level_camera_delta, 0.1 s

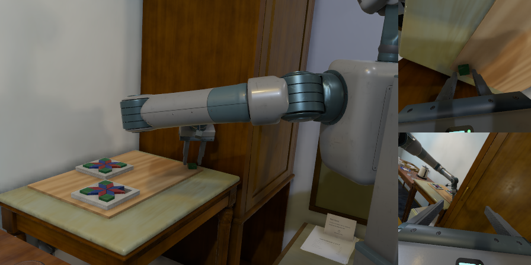R 616 205 1444, -100 7 4, 1 -37 93, 128. L 2 472 1427, -8 92 38, -98 0 -19, 46. Base. Camera 509, 2 24 97, 100 -6 0

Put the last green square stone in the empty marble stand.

R500500500500500500500 L500500500501500500460 B500500500
